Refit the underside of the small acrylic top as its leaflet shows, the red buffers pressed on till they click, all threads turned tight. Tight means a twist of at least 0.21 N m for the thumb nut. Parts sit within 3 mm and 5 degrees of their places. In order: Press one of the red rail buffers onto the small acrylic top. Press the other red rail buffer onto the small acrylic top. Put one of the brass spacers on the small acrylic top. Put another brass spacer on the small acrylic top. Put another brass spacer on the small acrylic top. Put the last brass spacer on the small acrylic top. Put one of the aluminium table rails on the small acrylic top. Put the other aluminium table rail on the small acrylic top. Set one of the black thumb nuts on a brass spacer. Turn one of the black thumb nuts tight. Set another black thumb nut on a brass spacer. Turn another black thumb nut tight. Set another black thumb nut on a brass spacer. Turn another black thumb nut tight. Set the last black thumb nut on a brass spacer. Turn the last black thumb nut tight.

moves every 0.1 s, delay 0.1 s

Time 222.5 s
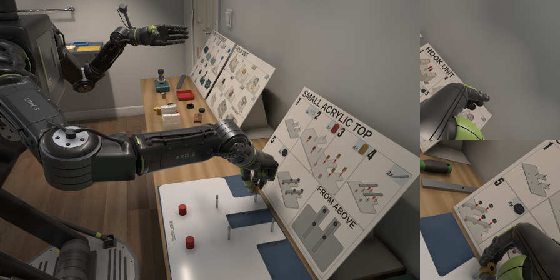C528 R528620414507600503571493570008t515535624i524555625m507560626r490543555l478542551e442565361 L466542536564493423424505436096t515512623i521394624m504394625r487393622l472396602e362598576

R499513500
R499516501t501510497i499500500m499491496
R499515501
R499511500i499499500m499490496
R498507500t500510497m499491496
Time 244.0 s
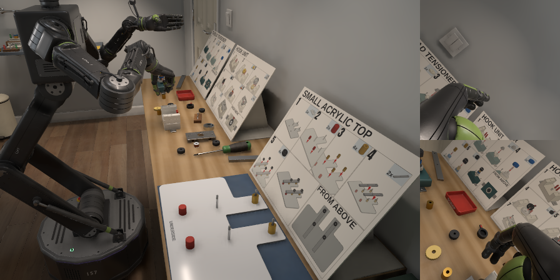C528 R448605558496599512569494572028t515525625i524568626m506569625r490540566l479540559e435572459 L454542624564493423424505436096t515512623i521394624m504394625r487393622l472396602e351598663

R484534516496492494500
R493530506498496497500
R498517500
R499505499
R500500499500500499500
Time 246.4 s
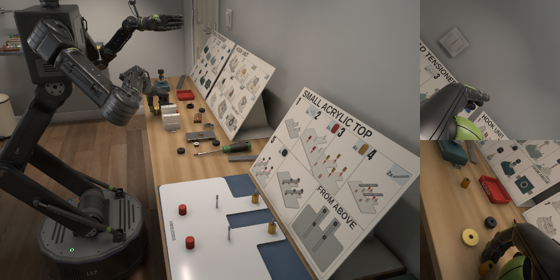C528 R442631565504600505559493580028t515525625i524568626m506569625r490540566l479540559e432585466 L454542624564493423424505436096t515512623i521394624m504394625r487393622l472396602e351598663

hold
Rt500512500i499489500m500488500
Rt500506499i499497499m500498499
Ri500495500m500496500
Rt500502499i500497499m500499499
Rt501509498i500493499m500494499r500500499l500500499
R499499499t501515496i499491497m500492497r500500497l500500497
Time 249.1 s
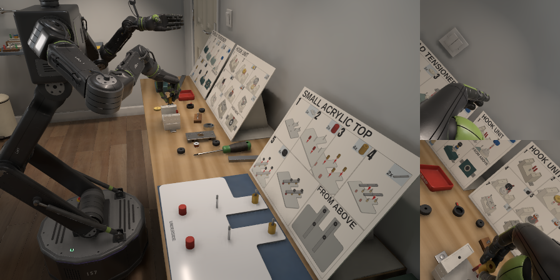C528 R460608539505600505581493559008t515536623i524558625m505560625r490542556l478542551e427567446 L454542624564493423424505436096t515512623i521394624m504394625r487393622l472396602e350597663

R525500450499516500500
R523499450500515500500
R522499449500515499500
R521499448500515499500
R520499448500516500500
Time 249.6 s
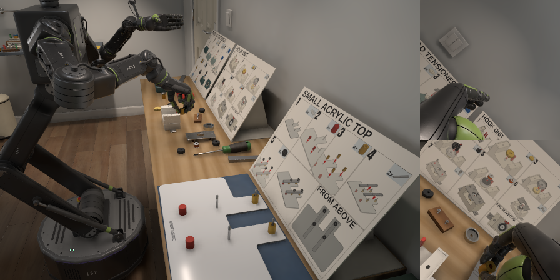C528 R474608512507600503594493532008t515536623i524558625m505560625r490542556l478542551e415558433 L454542624564493423423505436096t515512623i521394624m504394625r487393622l472396602e350597663

R519499449499516500500
R519499449499515500500t500513496m501493497r500501500
R519500448500515500500
R519499448500516499500
R518499449500516500500
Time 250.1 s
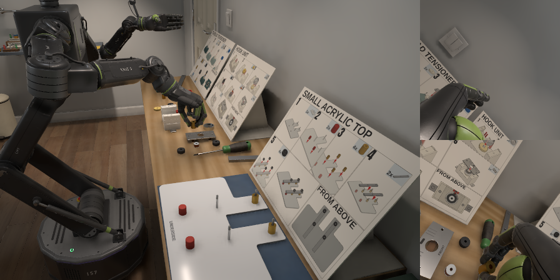C528 R486608483507600501600493503009t514535624i524558625m506560625r490543556l478542551e405550427 L454542624564493423424505436096t515512623i521394624m504394625r487393622l472396602e350597663

R517499448500515500500
R516499448500515500500t502515495
R515499446499516499500
R513499447499516500500
R512499447500515500500
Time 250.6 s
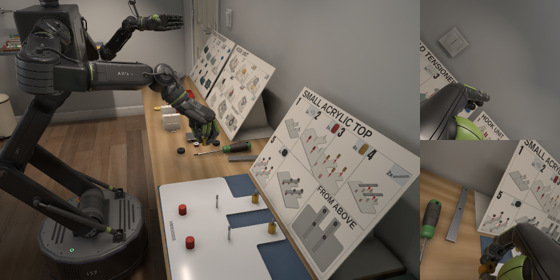C528 R495609454507600499596493474009t514535624i524558625m507560625r490543556l478542551e402547425 L454542623564493423424505436096t515512623i521394624m504394625r487393622l472396602e350597663

R510499447500515499500
R507499445499515499500
R505500446499513500500
R504502447500510500500
R504506454500508500500
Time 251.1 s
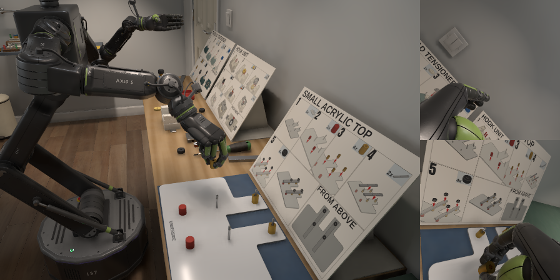C528 R501609423506600497585493449009t514535624i524558625m507560625r490543556l478542551e402548426 L454542623564493423424505436096t515512623i521394624m504394625r487393622l472396602e350597663

R503511466499506500500
R501510481e506502502
R499504493499501499500
hold
hold
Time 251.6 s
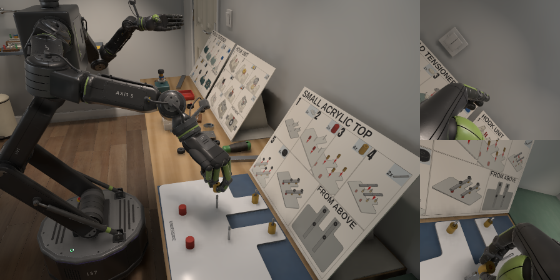C528 R503614407506600496580493441009t514535624i524558625m507560625r490543556l478542551e405550427 L455542623564493423424505436096t515512623i521394624m504394625r487393622l472396602e350598663

hold
hold
Rt503515495m499493497
R500498502
hold
R499497502
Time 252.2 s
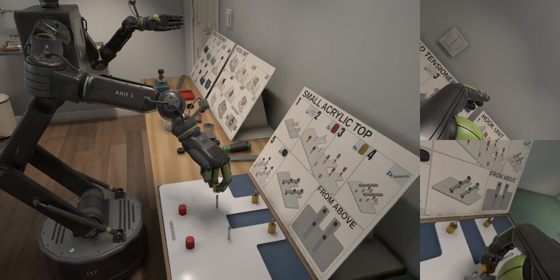C528 R503614407506600496580493441009t515535624i524558625m506560625r490543556l478542551e405550427 L454542623564493423424505436096t515512623i521394624m504394625r487393622l472396602e350598663

hold
R499498501
R499499501
R499502502
R499505502500500501500
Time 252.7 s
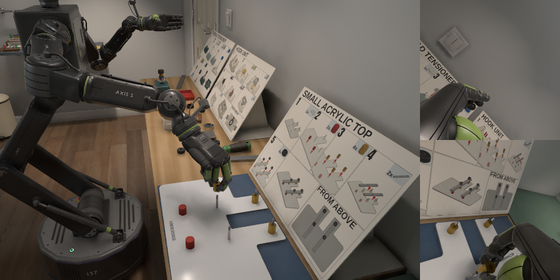C528 R503614408506600496580492441008t515535624i524558625m506560625r490543556l478542551e405550427 L454542623564493423424505436096t515512623i521394624m504394625r487393622l472396602e350598663

R500506503
R500506503
R499506500
R499505498
R499504499
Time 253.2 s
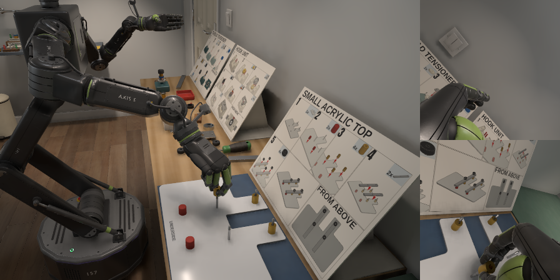C528 R503618408505600496580493441008t515535624i524558625m506559625r490543556l478542551e406551428 L454542623564493423424505436096t515512623i521394624m504394625r487393622l472396602e350598663

R499503501
hold
hold
hold
R499506501
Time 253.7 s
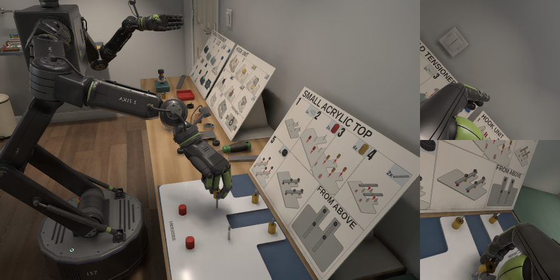C528 R503619408505600496580493441008t515535624i524558625m506560625r490543556l478542551e407552428 L454542623564493423424505436096t515512623i521394624m504394625r487393622l472396602e350598663

R499513501
R499516501
R499516501
R499512501
R499507501
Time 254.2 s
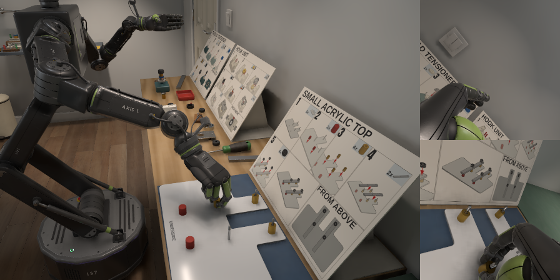C528 R503627408505600496581493441008t515535624i524558625m506560625r490543556l478542551e408554429 L454542623564493423424505436096t515512623i521394624m504394625r487393622l472396602e350598663

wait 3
Rt501511497i499494498m500495498
Rt500504499i500498499m500498499
Rt500499500i500501500m500501500
Rt500497500i500503500m500503500
Rt500495500i500505500m500505500
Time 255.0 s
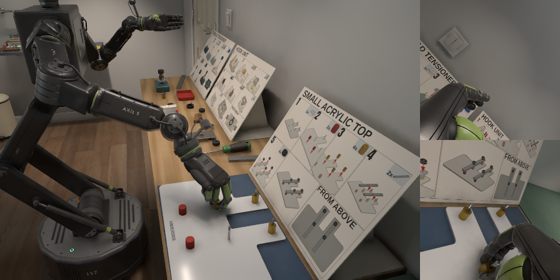C528 R503628408505600496580493441011t515534624i524559625m506561625r490543556l478542551e409555429 L454542623564493423424505436096t515512623i521394624m504394625r487393622l472396602e351598663

Rt500493500i500508500m500507500r500498504l500498504
Rr500499504l500499503
Rt500493500i500504500m500502500r500498507l501498506
Rt501495501i500501500l500500503
Rt501496501r500500504l500500503
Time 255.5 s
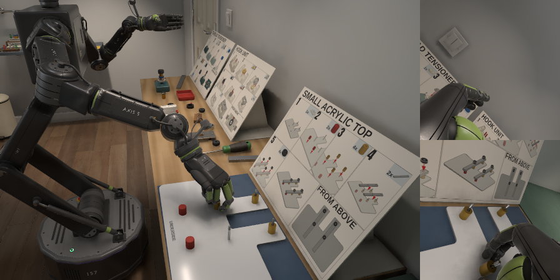C528 R503629408505600496580493441025t515527624i524567625m506568625r490541562l478540556e409555429 L454542623564493423424505436096t515512623i521394624m504394625r487393622l472396602e351598663

Rr500500502l500500502
Rr500500502
hold
R499497501t500497500i500501500m500501500r500500502l501500501
R499482501t500497501
R499466503500499500500t500499500l500499501
R497459516500496500500t500501500l500499501
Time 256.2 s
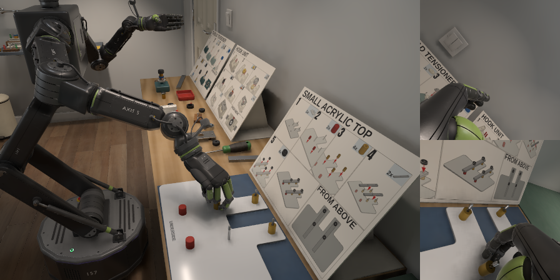C528 R503626408505600496581493441029t515523624i524568625m506568625r490541566l479540559e408554429 L455542623564493423424505436096t515512623i521394624m504394625r487393622l472396602e351598663

R496461532500493500500
R496471544500491500500t500502500
R496483552500488500500
R495492556500486500500
R494496556500484500500
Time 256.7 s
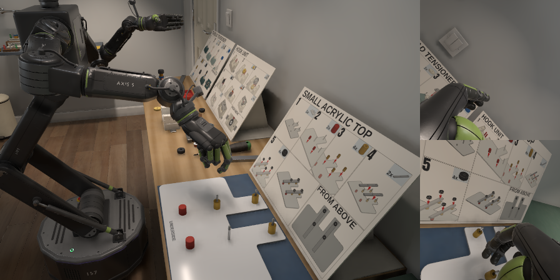C528 R501610426506600496588493453028t515525625i524568625m506568625r490541566l478539560e403548426 L454542624564493423424505436096t515512623i521394624m504394625r487393622l472396602e350598663

R493498556500483500500
R493499556501482500500
R492499556501482500500
R490498556500482500500
R489498555500482500500
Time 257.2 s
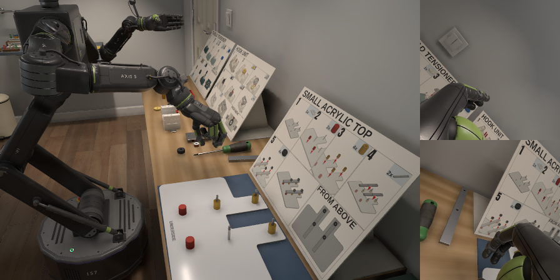C528 R498609457507600499598493483028t515526625i524568625m506568625r490541566l478539560e404549426 L454542623564493423424505436096t515512623i521394624m504394625r487393622l472396602e351598663

R488499555500482500500
R486499555500482500500
R485499554501482500500e513505507
R484499554501482500500e514507508
R484498554500482500500
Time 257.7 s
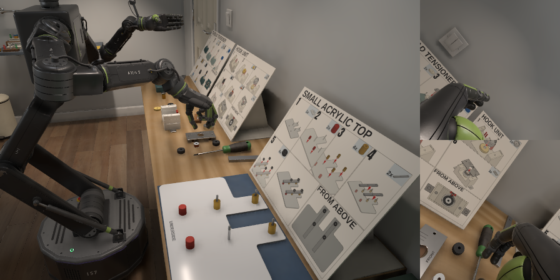C528 R491609487507600501598493517028t515526625i524568625m506568625r490541566l478539560e409552429 L454542624564493423424505436096t515512623i521394624m504394625r487393622l472396602e350598663

R483499553500482500500
R483498554500482500500
R483499554500482500500
R484499553500482500500
R484499554501482500500
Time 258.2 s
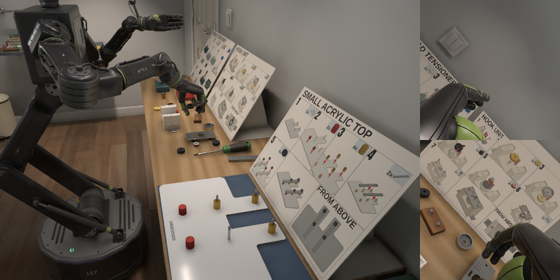C528 R482609516506600503587494549028t515526625i524568625m506568625r490541566l478539560e420560437 L454542624564493423424505436096t515512623i521394624m504394625r487393622l472396602e351598663

R483499554501482500500
R483499553500482500500e525510529
R483498553500482500500
R482498553500482500500
R481499552501482500500
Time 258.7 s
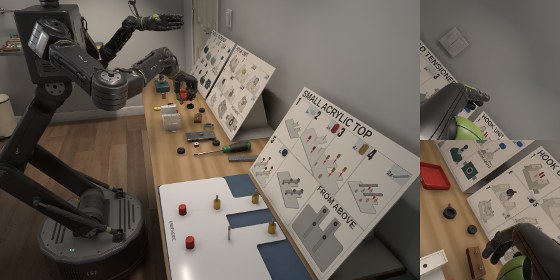C528 R473609546504600505565494576028t515526625i524568625m506568625r490541566l478539560e433567453 L454542624564493423424505436096t515512623i521394624m504394625r487393622l472396602e350597663

R480499552501482500500
R478499552500482500500
R477499551500482500500
R476498550501482500500e515501542
R475498550501483500500
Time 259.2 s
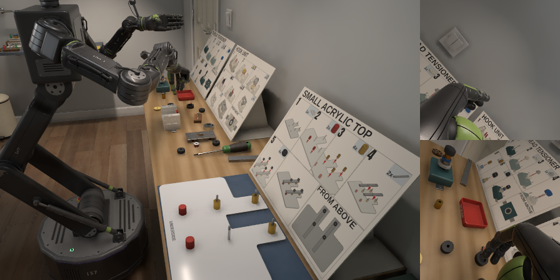C528 R462609575502600505535494594028t515526625i524568625m506568625r490541566l478539560e444572475 L454542624564493423424505436096t515512623i521394624m504394625r487393622l472396602e350598663

R474499549501483500500
R473500548501484500500
R474502548501486500500
R474508547501489500500
R476514542500491499500
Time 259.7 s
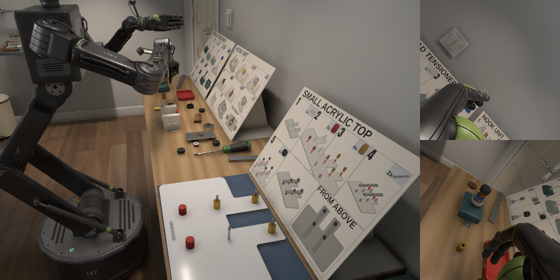C528 R448610602500600506504494600028t515526625i524568625m506568625r490541566l478539560e448572501 L454542624564493423424505436096t515512623i521394624m504394625r487393622l472396602e350598663

R484521528500493499500
R492525514501496500500
R497517503
hold
hold
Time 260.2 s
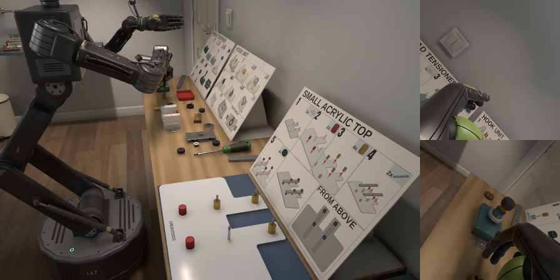C528 R441620616499600506493494600028t515526625i524568625m506568625r490541566l478539560e444577514 L454542624564493423424505436096t515512623i521394624m504394625r487393622l472396602e351598663

R499499499
hold
hold
R500500498
R500500497
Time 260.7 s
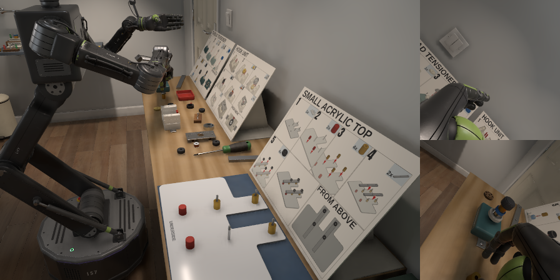C528 R441620616499600506494494600028t515526625i524568625m506568625r490541566l478539560e444577514 L454542624564493423424505436096t515512623i521394624m504394625r487393622l472396602e351598663

R499499497
hold
hold
hold
R500506497
R501512495
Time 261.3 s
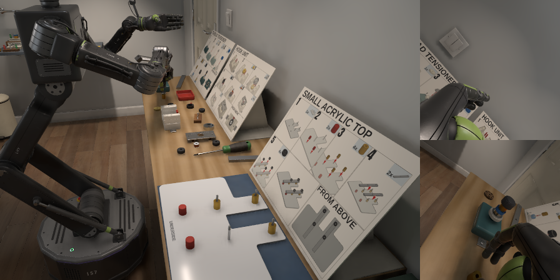C528 R441620616499600506494494600028t515526625i524568625m506568625r490541566l478539560e444578513 L454542624564493423424505436096t515512623i521394624m504394625r487393622l472396602e351598663

R501515496e498505497
R500516498501500499500e498505499
R499515500
R498512500
R499507500
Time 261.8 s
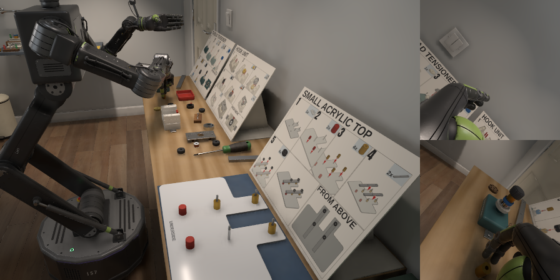C528 R441629615500600507494493600028t515526625i524568625m506568625r490541566l478539560e443581512 L454542624564493423424505436096t515512623i521394624m504394625r487393622l472396602e351598663

hold
hold
R499498499
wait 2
Rt500511500i500489501m500489501
hold
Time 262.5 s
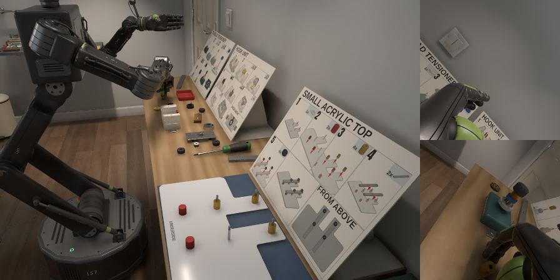C528 R441631615500600507494493600027t515526625i524568625m506568625r490541566l478539560e442582512 L454542624564493423424505436096t515512623i521394624m504394625r487393622l472396602e351598663

Rt500503500i499498500m501500500
Rt500509498i499496498m500497498r500500498l501500499
Rt501515495i499495497m500494496r500500497l501500497
Rt501513496m500493498
Rt500509497i499496499r500500497l501500497
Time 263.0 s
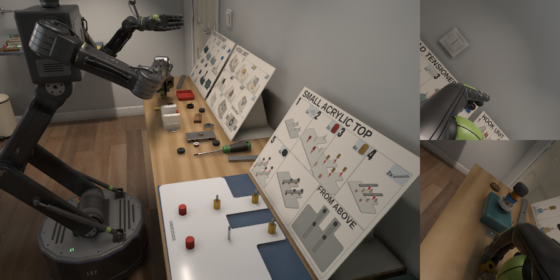C528 R441631615500600507494493600009t516536624i524559625m506561625r490540564l479539558e442582512 L454542624564493423424505436096t515512623i521394624m504394625r487393622l472396602e351598663

Rt500510497i499495499m500494498r500500497l501500497
hold
Rr500500497l500500498
Rl500500498
R499490498500501500500
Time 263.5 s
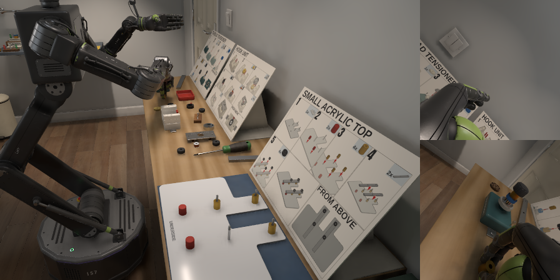C528 R441631615500600507494493600009t516536624i524559625m506561625r490540560l479539554e442582512 L454542624564493423424505436096t515512623i521394624m504394625r487393622l472396602e351598663

R500474496500504500500r500501497l500501498
R502463486500509500500
R505463471500514500500t501511496i499495498m499493497
R507471462500515500500r500501499l500501499
R507482463500512500500t501513495
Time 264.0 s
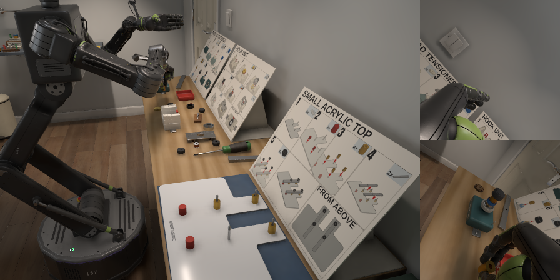C528 R443616607501600507509492599009t516536624i524559625m506561625r490541557l479540552e445578506 L454542624564493423423505436096t515512623i521394624m504394625r487393622l472396602e351598663

R505491473499508500500t501515495i498494498m500492497l500501499
R502497488i498493498r499501499
Rt500512496i499494498m500493497l500501500
R499500499500500500500t500510497i499495498m500494498
R499499499r500501499
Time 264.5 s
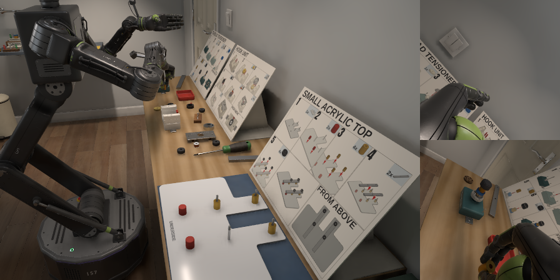C528 R445613598502600507519493598009t516536624i524559625m506561625r490542556l478542551e446577496 L454542624564493423424505436096t515512623i521394624m504394625r487393622l472396602e350598663

hold
Rt499510497i499496499 B502496500
B508486500
B517474500
B524463500
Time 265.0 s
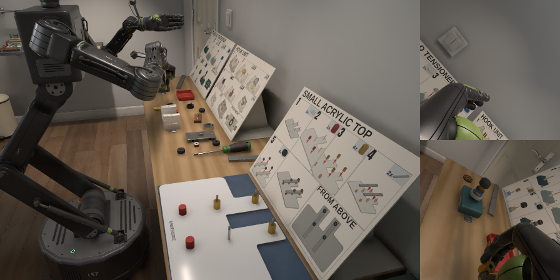C528 R447613596502600506519493598009t515536624i523559625m506561625r490543556l478542551e448577493 L456542622564493423424505436096t515512623i521394624m504394625r487393622l472396602e353598661

B527457499
B526458499
B522465500
B515476500
B506490500
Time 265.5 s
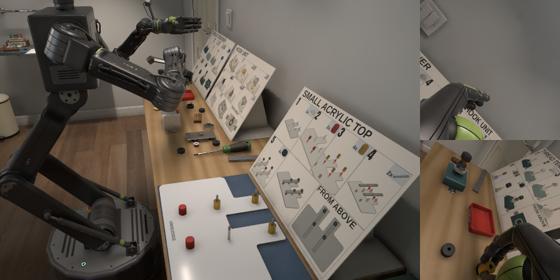C528 R467613576501600507519493598009t515536624i523559625m506561625r490543556l478542551e466577476 L477542602564494423423505436096t515512623i521394624m504394625r487393622l472396602e371598644

hold
hold
hold
hold
hold
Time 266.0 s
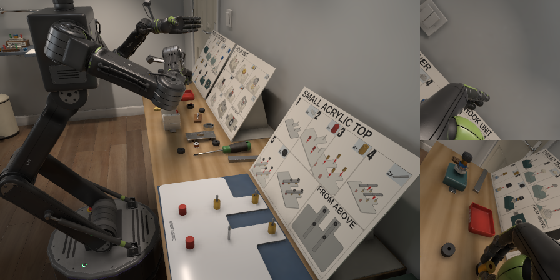C528 R466613577502600507519493598009t515536624i523559625m506561625r490543556l478542551e468577475 L476542603564493423423505436096t515512623i521394624m504394625r487393622l472396602e372598642

hold
hold
R497499500500500500500
hold
R501499496
